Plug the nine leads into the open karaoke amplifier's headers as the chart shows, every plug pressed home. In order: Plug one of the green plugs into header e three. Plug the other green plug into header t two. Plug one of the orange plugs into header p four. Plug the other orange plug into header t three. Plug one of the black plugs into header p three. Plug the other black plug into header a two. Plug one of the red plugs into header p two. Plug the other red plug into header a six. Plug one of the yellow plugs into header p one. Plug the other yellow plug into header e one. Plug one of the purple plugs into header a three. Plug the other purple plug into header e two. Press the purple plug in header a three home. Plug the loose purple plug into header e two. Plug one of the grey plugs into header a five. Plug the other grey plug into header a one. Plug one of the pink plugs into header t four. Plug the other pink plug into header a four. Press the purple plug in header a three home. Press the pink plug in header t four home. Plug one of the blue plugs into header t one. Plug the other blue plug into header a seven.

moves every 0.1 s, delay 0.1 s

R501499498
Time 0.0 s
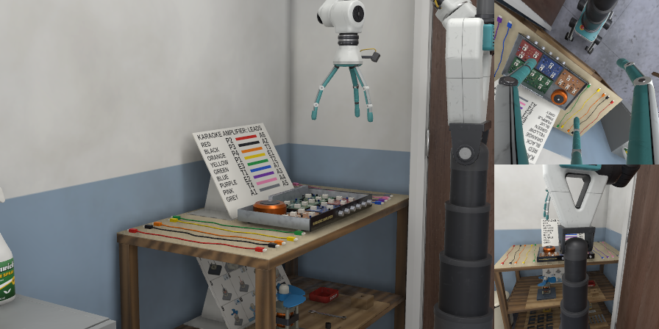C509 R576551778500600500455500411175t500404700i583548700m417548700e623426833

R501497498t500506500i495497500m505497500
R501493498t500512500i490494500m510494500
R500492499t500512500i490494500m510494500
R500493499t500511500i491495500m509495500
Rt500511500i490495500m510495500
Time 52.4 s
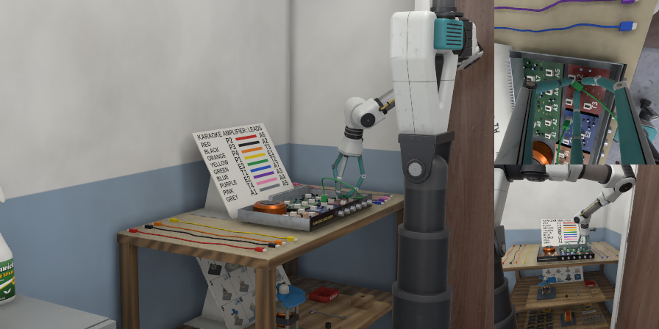C509 R583622847487597520552524418023t500482699i515509699m485509699e667503809

R501493497500502500500
R501494495500505500500
R501498495
R500501496
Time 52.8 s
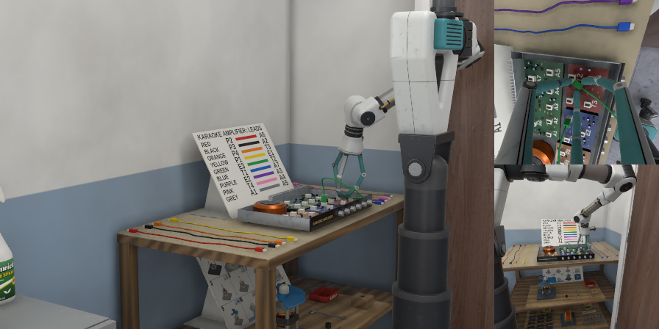C509 R583620847487597520551524417023t500482699i515509699m485509699e668502809

R501503498
R501503498
R501502498
hold
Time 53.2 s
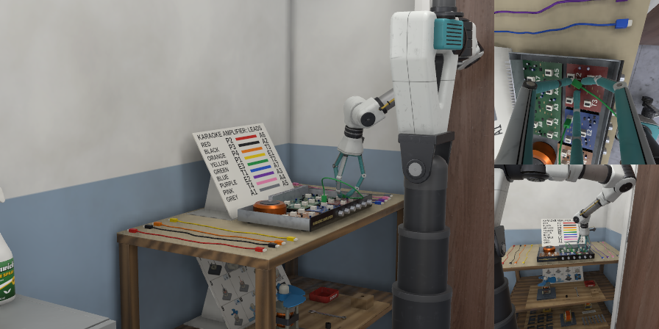C509 R583621847488597521549524416023t500482699i515509699m485509699e667503809

hold
hold
hold
hold
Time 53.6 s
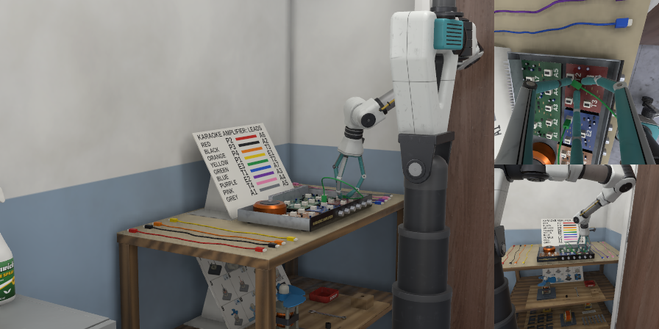C509 R583622847488597521549524416023t500482699i515509699m485509699e667503809

hold
R499499498501505500500
R498499498501510500500
R497499497501516501500
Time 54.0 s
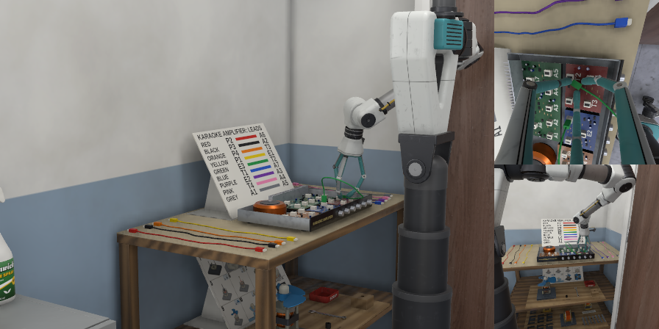C509 R583622846488597521547524415023t500482699i515509699m485509699e667503809

R497499497501519503500
R497499496503521505500
R498500496505521507500
R498501495508519508500
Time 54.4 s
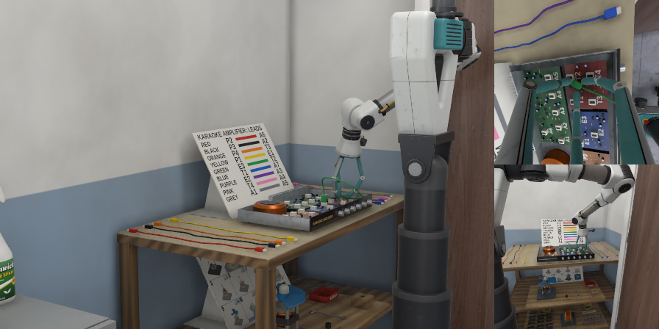C509 R582622846490596525527527408023t500482699i515509699m485509699e666504810

R498501495510516508500
R499501496508510506500
R500500497505505504500
hold
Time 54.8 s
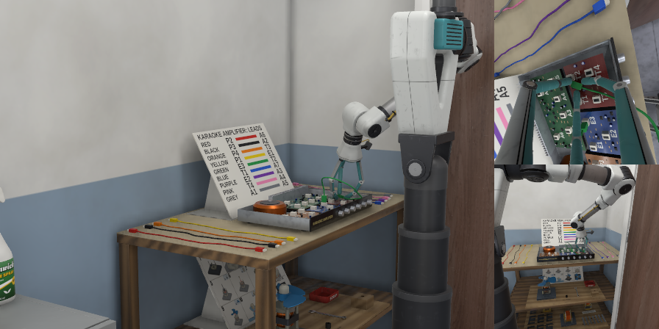C509 R581622846488593536509537408023t500482699i515509699m485509699e666505809

hold
hold
hold
hold
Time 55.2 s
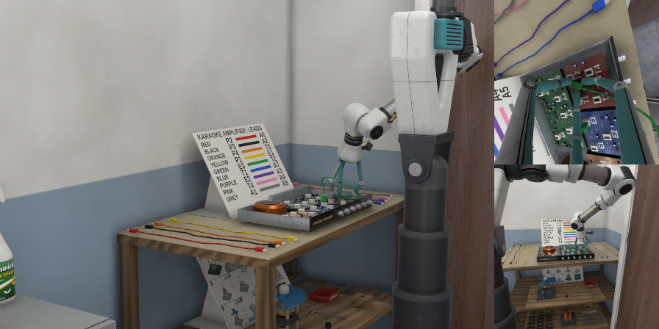C509 R581622846487592537508538408023t500482699i515509699m485509699e667505809

hold
hold
R500498499501496499500
R500499499502491498500
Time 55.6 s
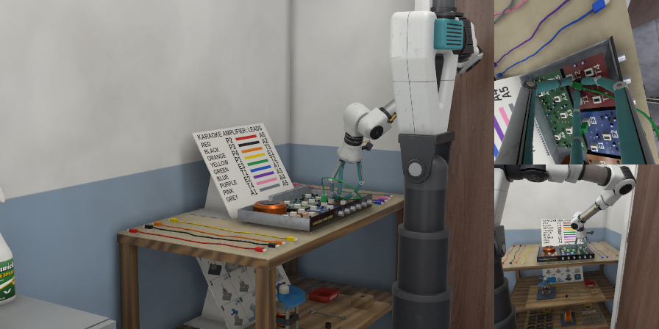C509 R581622846487592537508538408023t500482699i515509699m485509699e667505809

R500499498503487498500
R500499498503486498500
R500499498503485498500
R499499499503486498500
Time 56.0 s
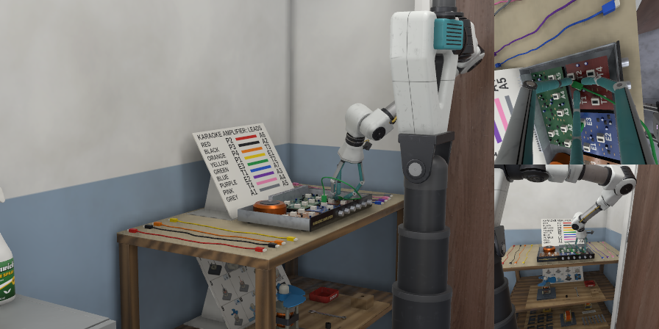C509 R581622846484591537521540411023t500482699i515509699m485509699e668505809

R500499499503490498500
hold
R500499498501498500500
R500499498
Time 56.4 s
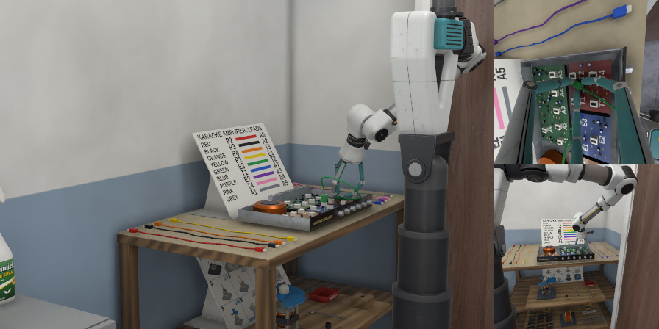C509 R581623846482591538532542415023t500482699i515509699m485509699e669505808

hold
Rt500503500i498498500m502498500
Rt500505500i496497500m504497500
Rt500505500
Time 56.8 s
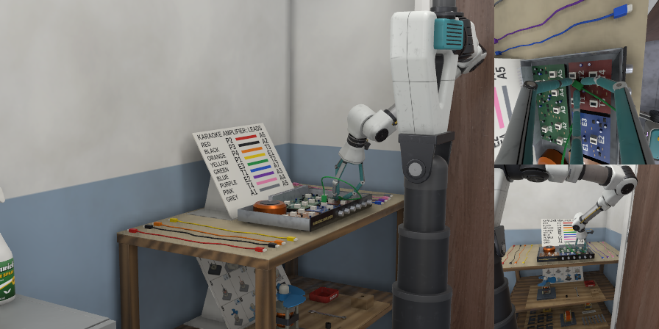C509 R580623846482591538532542415020t500484699i514508699m486508699e669506808

Rt500505500i495498500m504498500
Rt500505500i500501500m500501500
Rt500505500
Rt500505500
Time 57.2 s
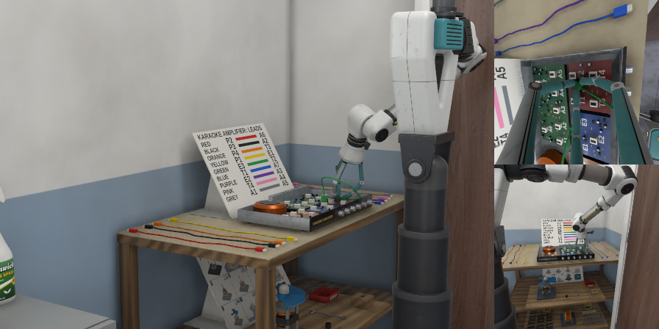C509 R580623846482591538532542415014t500491699i513507700m486507700e669506808

Rt500505500
Rt500501500i498499499m502499499
Rt500504498i491495497m509495497
R500498499t500505497i490494496m510494496
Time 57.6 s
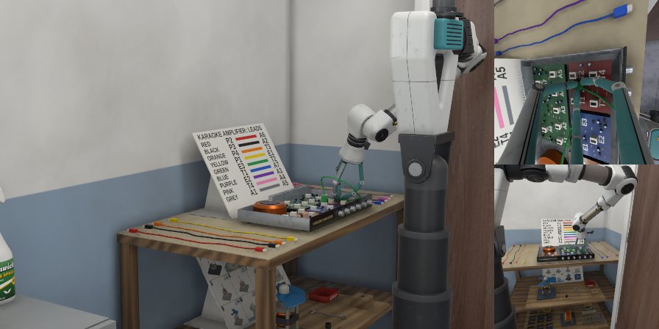C509 R580623846481591538532542415010t500495699i513507699m487507699e669506808

R500494499t500506497i489494496m511494496
R500490499t500505498i489496496m513495495
R500482498i492497497m509496497
R501477498i490496497m510496497
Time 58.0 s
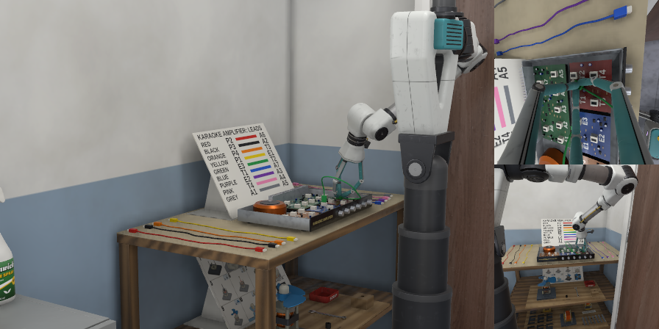C509 R580621846482591538532542415002t500499697i510504698m490504698e670505808

R500479498t500504498i489495496m511496496
Rt500505498i487495495m512495496
Rt500506498i485494494m513495495
Rt500506498i484493494m514495495
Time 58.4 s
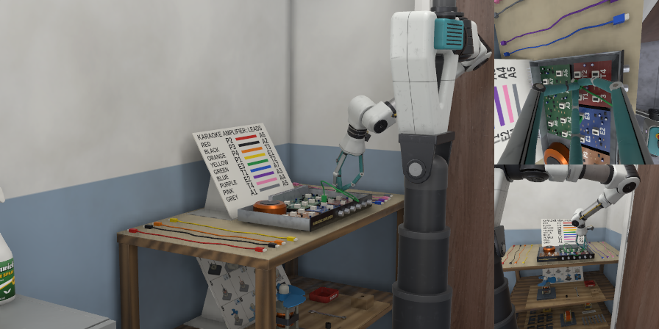C509 R580616846481591538532542415001t500501696i510504699m491501698e672504807

hold
hold
R501499499500501500500
R502501504500506500500
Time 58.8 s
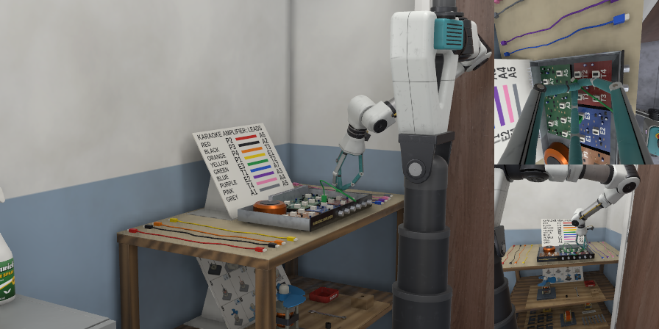C509 R580616846481591538532542415002t500503696i509504699m491500698e672504807

R503504509500510500500
R503506509500510500500
R502508506
R501506501
